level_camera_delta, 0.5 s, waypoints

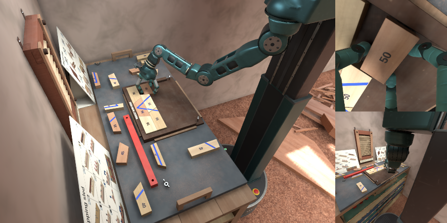R -103 815 962, -1 100 -1, 93 1 38, 61, tips 0 -43 153, 32 18 152, -32 18 152. Base. Camera 872, 0 72 69, 100 -1 0

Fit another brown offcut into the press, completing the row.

R500501500500500500517t500492500i509505500m491505500 B500500500
